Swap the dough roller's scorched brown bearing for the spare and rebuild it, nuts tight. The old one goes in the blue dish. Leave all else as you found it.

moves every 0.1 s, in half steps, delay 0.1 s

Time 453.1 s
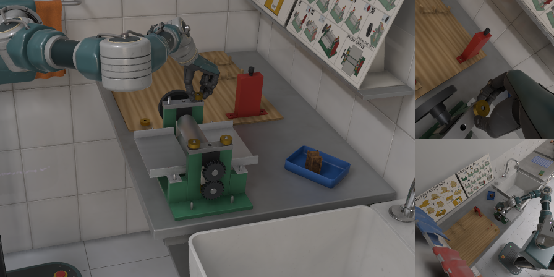C531 R506676610500600500584500554020t515528625i524563626m507563625r490543556l478542551e468614517

R496502501497612500500
R497502500497614500500
R497502500497616500500e544490605
R496502501497616500500t506531489i497483494e534486603
R496502501496614501500e523474601
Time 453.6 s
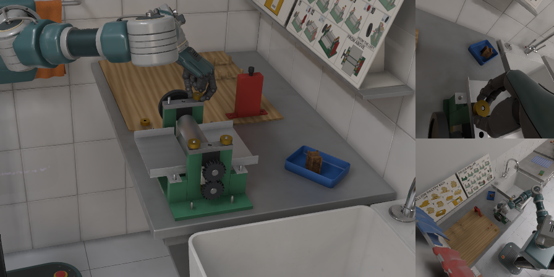C531 R506676610500600501592501461020t514527625i524563626m507562624r490543556l478542551e479609539

R496502501496614501500e511462595
R496502501496616501500e501454593
R496502501497600500500e499472567
R496502501498558501500
R497502500500520500500
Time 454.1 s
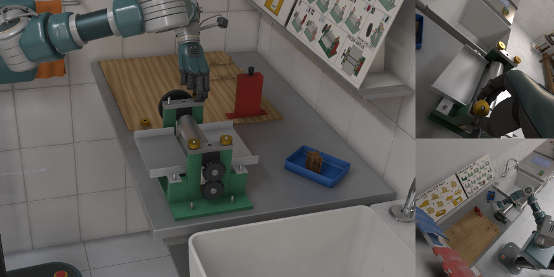C531 R505676611500600500521500402020t515528625i524563626m507562624r490543556l478542551e482601561

hold
hold
R498500501498498501500t503519495i498489497m499493498
R500498500498492501500t500503500i500498500m500499500
R500498500500482500500t500499500i500501500m500501500
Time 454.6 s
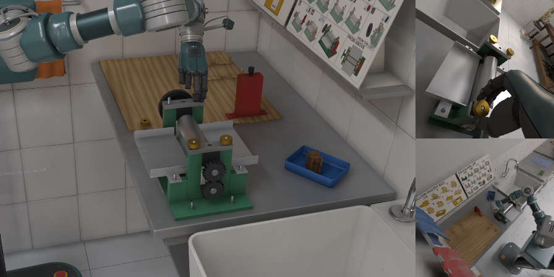C531 R505676611500600500512500401020t516527625i524563626m507562625r490543556l478542551e482601562

R498500501502468499500t500499500i500501500m501501500
R498500501501436502500t500499499i500502499m500502499e494488472
R498500501501406502500t500498500i500503500m500503500
R498498501502392499500t500495500i500507500m500507500r500499502l500499501e483482432
R496498501502390499500t500497500i499506500m500507501r500497504l500499503
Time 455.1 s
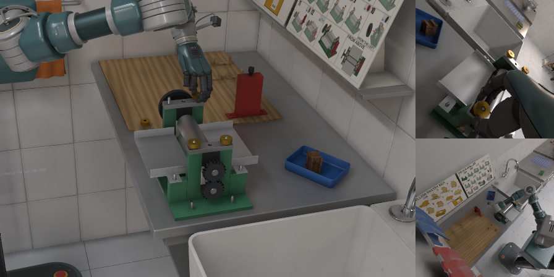C531 R506676611499600500553500415026t515524625i525566626m507566625r490543556l478542551e481599556

R497498502500388500500t500499499m500504500r500498506l500499503
R497500502500388500500t500501499i499500499r500499504l501499505e469512395
R497498502503388500500m500499500l500499503e463532387
R497498502503390500500r500500502l500500503
R497498500503394500500t499501500r500500502l500500502
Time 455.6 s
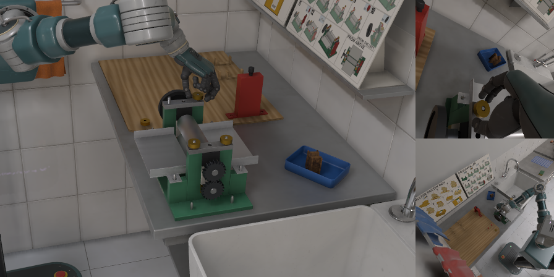C531 R506676611499600499600501498034t516522624i523571625m507571625r490540562l478540556e474600533

R498498501504400499500r500500502
R498498501504410499500r500500502l501500501
R498500501503418500500r500500502l501500501
R500500503503424500500r500500502
R500498503503426500500l500499501e498538484
